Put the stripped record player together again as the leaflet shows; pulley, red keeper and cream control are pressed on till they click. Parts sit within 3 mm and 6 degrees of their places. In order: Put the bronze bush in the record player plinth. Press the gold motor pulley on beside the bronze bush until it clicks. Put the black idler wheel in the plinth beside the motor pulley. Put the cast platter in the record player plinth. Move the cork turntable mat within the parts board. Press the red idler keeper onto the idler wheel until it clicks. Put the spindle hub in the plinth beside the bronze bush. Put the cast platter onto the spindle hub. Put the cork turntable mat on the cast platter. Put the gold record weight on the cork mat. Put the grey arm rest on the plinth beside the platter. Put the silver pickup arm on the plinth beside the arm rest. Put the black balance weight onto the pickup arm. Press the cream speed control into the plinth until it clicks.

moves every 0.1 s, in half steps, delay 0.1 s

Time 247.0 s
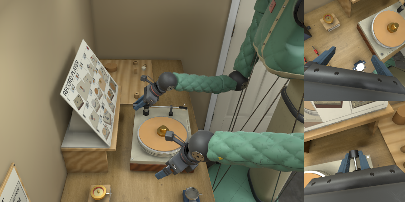C539 R487718504432573500500500600027e631712565 L523693395463587534568500573110e638580323

R514498502
R512498503
R511496501
R511496501499502498500
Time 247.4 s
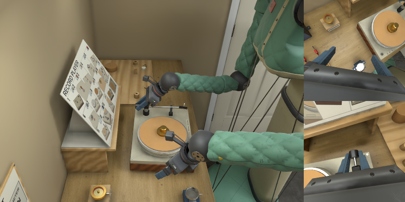C539 R490718504432573500500500600027e633713565 L523693395463587534568500573110e638580323

R512498503
R514498502500500500500
R514498502
R514498502
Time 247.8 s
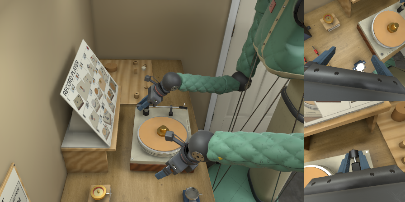C539 R492718504432573501501500600027e635713565 L523693395463587534568500573110e638580323

R512498503
R512498503
R511498501500500500510
R508498501500500500508
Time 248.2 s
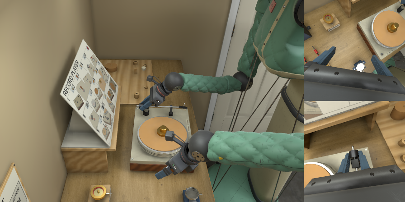C539 R495718504432573501501500600027e637713565 L523693395463587534568500573110e638580324

R504498502
hold
hold
hold
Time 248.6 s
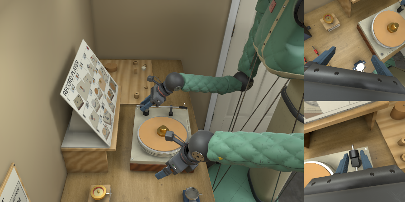C539 R495718504432573501501500600035e638713565 L523693395463587534568500573110e638580324

hold
hold
hold
hold
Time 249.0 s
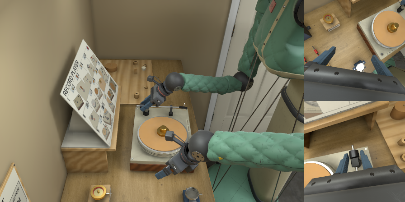C539 R495718504432573501501500600035e638713565 L523693395463587534568500573110e638580324

hold
R501476502
R502454503
R502446506499506498500
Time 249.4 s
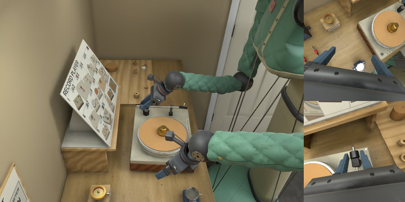C539 R495714504432573500501500600035e637713564 L523693395463587534568500573110e638580324

R502450516498514497505e479494473
R501470550498520497500e490496487
R499492587498522497500e502500503
R500508604498522497500e508502517
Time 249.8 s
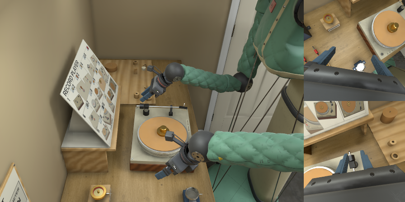C539 R495707512434575507512501599040e636713562 L523693394463587534568500573110e638580323

R499514610498522497500e507504522
R500516607498522497500
R500518604498524497500
R500518607498524497500
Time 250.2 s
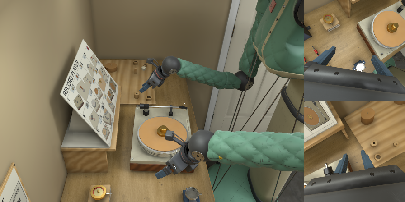C539 R494711538439577517531503595040e640714568 L523693395463587534568500573110e638580323

R500516607499524496504
R500516604498524494500e491500517
R500518607496526495500e490500520
R501518608498524497500
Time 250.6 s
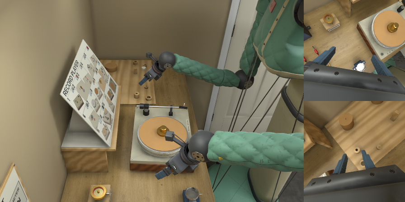C539 R494715558445580525546504589044e640714571 L523693394463587534568500573110e638580323

R502518607498524497500
R501516603498524497500
R500516604499524496500
R500516607498524494500e475498520
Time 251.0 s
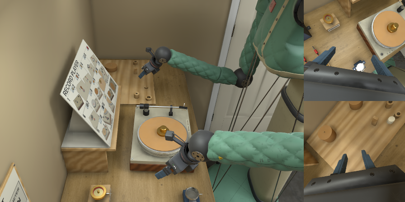C539 R494720582452582533561504579044e640714575 L523693395463587534568500573110e638580323

R500516604496524495504e474498522
R502516607498524497500e475498520
R503516604498524497500e474496518
R501516603499524496500e468496520
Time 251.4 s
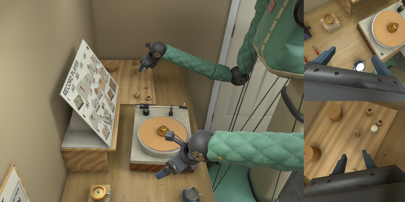C539 R494724605462584539575503566048e636714580 L523693395463587534568500573110e638580323

R501516603499524496500e466494521
R500522601498522497500e468494525
R500524594498520497500e468494525
R503528576498520497500
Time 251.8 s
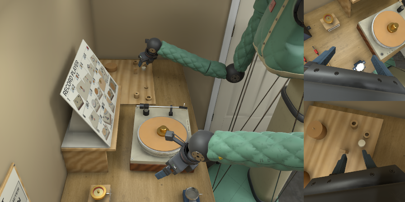C539 R493729627472586543585502552048e631713585 L523693395463587534568500573110e638580324

R505528552498518497500
R504522528499512498500
R501512512500508500500
R502506503500504500500
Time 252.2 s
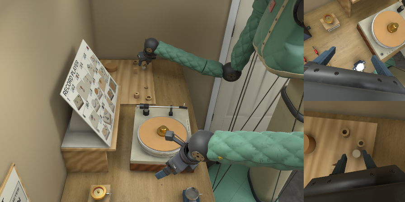C539 R494735637479587545591501541048e627712587 L523693395463587534568500573110e638580323

hold
hold
R502500503500502500500
hold
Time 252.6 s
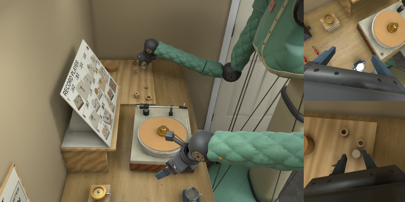C539 R494735637479587545591501541048e626712587 L523693395463587534568500573110e638580323

R501498502
hold
hold
R503510508499498498500
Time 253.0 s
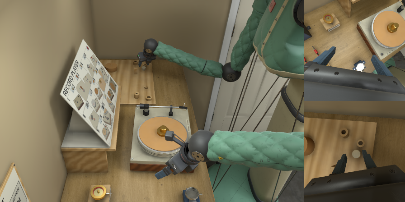C539 R494735637480587545592501540048e626712587 L523693395463587534568500573110e638580323

R503524513
R503528513
R501524507
R502520503
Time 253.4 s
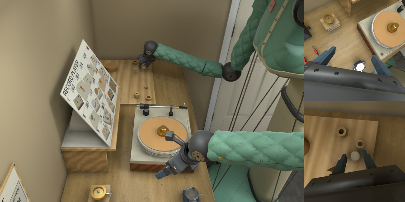C539 R494741639480587545591500541048e627712588 L523693395463587534568500573110e638580323

R501512502
R501504502
hold
R501498502500500500460
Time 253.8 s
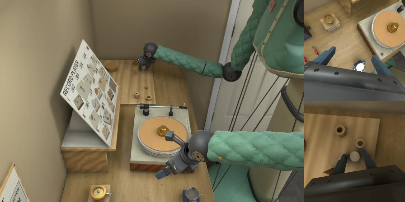C539 R494743639480587545591500541048e627712587 L523693395463587534568500573110e638580324

R501498502500500500460
R502498503500500500460
R504498502500500500465
hold
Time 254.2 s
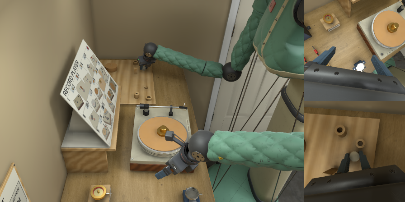C539 R494743639480587545591500541029e627712587 L523693395463587534568500573110e638580323

hold
R501498502
hold
hold
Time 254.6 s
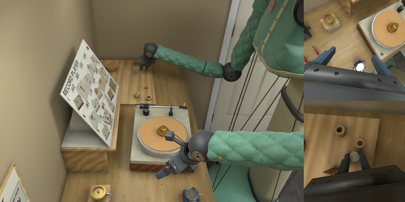C539 R494743639480587545591500541029e627712587 L523693395463587534568500573110e638580324

hold
hold
hold
hold
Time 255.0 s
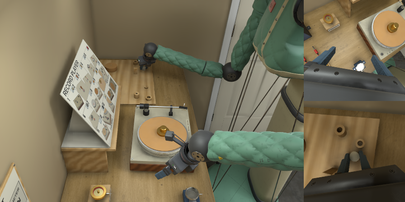C539 R494743639480587545591500541029e627712587 L523693395463587534568500573110e638580324

hold
hold
hold
hold
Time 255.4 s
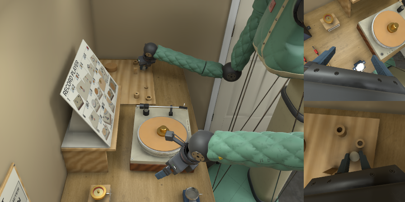C539 R494743639480587545591500541029e627712587 L523693395463587534568500573110e638580324

hold
hold
hold
hold
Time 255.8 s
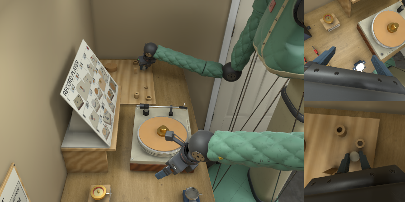C539 R494743639480587545591500541029e627712587 L523693395463587534568500573110e638580324

hold
R501468502500494500500
R500434500500488500500e493498521
R498408501500482500500
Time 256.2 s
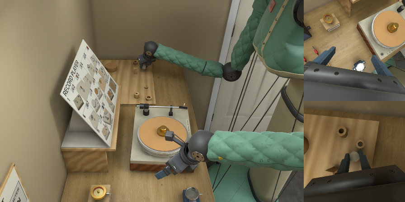C539 R494739639479587544590500544029e627712588 L523693395463587534568500573110e638580323

R500396500500478500500
R503394485500474500500
R508398468500472500500
R515424441500472500500e505498509
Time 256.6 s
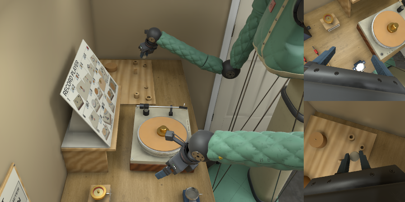C539 R494716636471587540581500559029e627712594 L523693395463587534568500573110e638580323

R522448417500472500500e518502496
R526474404500472500500e524506482
R529492397499474498500e529508472
R527498395497476500500e531506471
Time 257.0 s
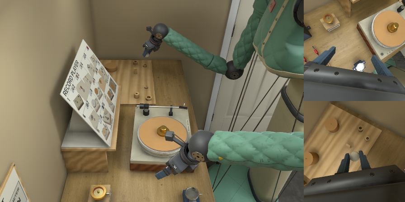C539 R498707617463587533566499575029e632713594 L523693395463587534568500573110e638580323

R527500395498478501500e529506472
R529500397500478500500
R530500395499476498500
R529498394498476501500
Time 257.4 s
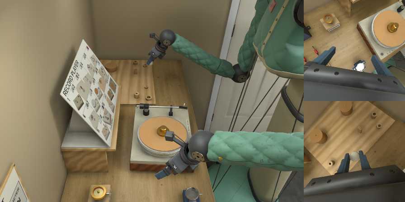C539 R504707593458587526552499586029e640714588 L523693395463587534568500573110e638580323

R529500394498476501500
R530498393500476500500
R530498395499478498500e513500477
R530498395499478498500
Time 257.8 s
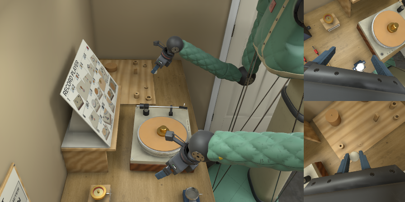C539 R510707569454587518536499593029e646715582 L523693395463587534568500573110e638580323

R530500395500476500500
R529500394498476501500
R530498395497476500500
R530498395499476498500
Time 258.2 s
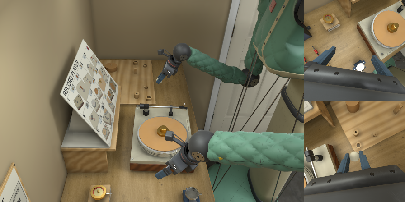C539 R517707545452587510519499598029e650715577 L523693395463587534568500573110e638581324

R530498395500476500500
R530498395498476501500e496500475
R530498395498478501500e493498475
R530498395499476498500
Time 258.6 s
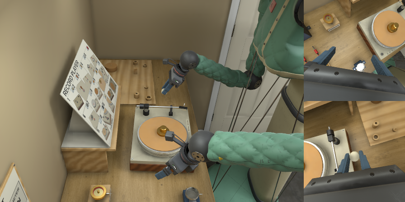C539 R523707521450587501501499600029e652715572 L523693394463587534568500573110e638581324

R530496395499476498500
R532498394498476501500
R531498397498476501500
R532496394499476498500
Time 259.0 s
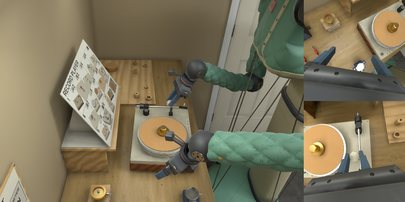C539 R529707497451587492482499598029e652714565 L523693394463587534568500573110e638581324

R532496394499478498500e471496467
R530496393498476501500e445498495
R531498397498476501500e444496493
R532498394499476498500e436494486
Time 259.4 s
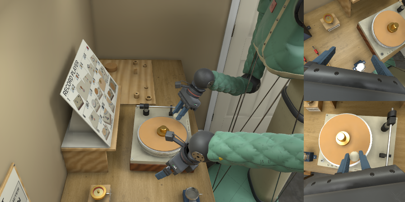C539 R536707473453587484465499594029e646713561 L523693394463587534568500573110e638581324

R533496396499476498500e423490489
R532498394497476500500e408486496
R530506398497476500500e404484497
R529526407499472498500e414484496
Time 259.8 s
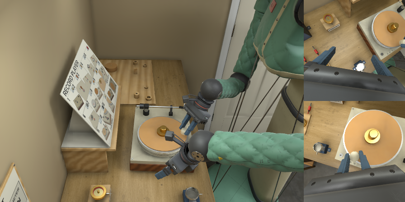C539 R543708446458587474447499585029e626711560 L523693394463587534568500573110e638581324

R525544422499472498500e447486491
R518550451497478500500e475492494
R512550476498482501500e487498503
R506534495500488500500
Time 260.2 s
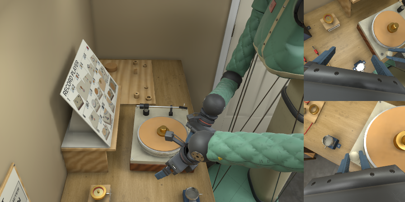C539 R547719434463587467433499574029e619710561 L523693394463587534568500573110e638580323

R501520502500494500500
hold
hold
R501498502
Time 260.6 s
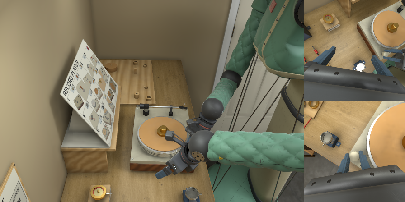C539 R547722434464587466431499573029e619710562 L523693395463587534568500573110e638581324

hold
hold
hold
hold
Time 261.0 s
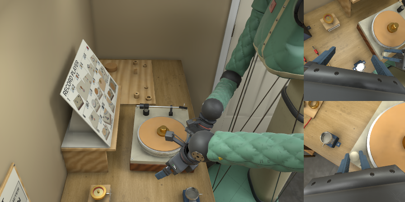C539 R547722434464587467431499573029e619710562 L523693394463587534568500573110e638581323

hold
hold
hold
hold
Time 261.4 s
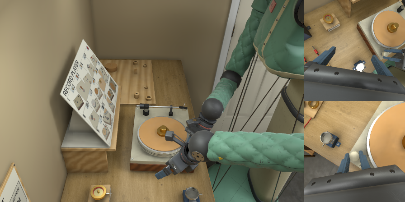C539 R547722434464587467431499573029e619710562 L523693395463587534568500573110e638581324

hold
hold
hold
hold
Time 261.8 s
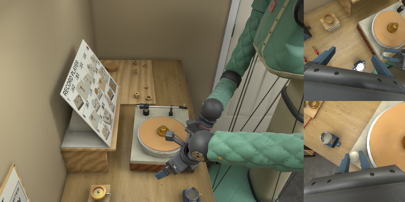C539 R547722434464587467431499573029e619710562 L523693395463587534568500573110e638581324

hold
hold
hold
hold
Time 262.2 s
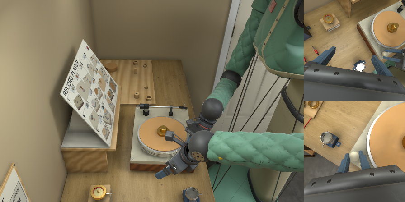C539 R547722434464587467431499573029e619710562 L523693395463587534568500573110e638581324

hold
hold
hold
hold
